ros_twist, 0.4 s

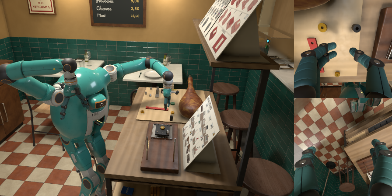R 300 -318 1195, 0 -1 -100, 0 100 -1, 126, tips 0 -75 146, 12 74 147, -12 74 147. L 454 364 980, 0 1 -100, 34 -94 -1, 30, tips 0 24 145, 12 -23 146, -12 -22 147. Base. Camera 1189 -1008 1767, -50 76 -42, 83 56 1

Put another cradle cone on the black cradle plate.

right_twist: {linear: {x: 0.000, y: 0.000, z: 0.000}, angular: {x: 0.00, y: 0.00, z: 0.00}}
right_gripper: {position: 0.126}
right_thumb: {thumb_x: 0.000, thumb_y: 0.000, thumb_z: 0.000}
right_index: {index_x: 0.000, index_y: 0.000, index_z: 0.000}
right_middle: {middle_x: 0.000, middle_y: 0.000, middle_z: 0.000}
left_twist: {linear: {x: 0.000, y: 0.000, z: 0.000}, angular: {x: 0.00, y: 0.00, z: 0.00}}
left_gripper: {position: 0.030}
left_thumb: {thumb_x: 0.000, thumb_y: 0.000, thumb_z: 0.000}
left_index: {index_x: 0.000, index_y: 0.000, index_z: 0.000}
left_middle: {middle_x: 0.000, middle_y: 0.000, middle_z: 0.000}
cmd_vel: {linear: {x: 0.042, y: -0.101}, angular: {z: 0.418}}
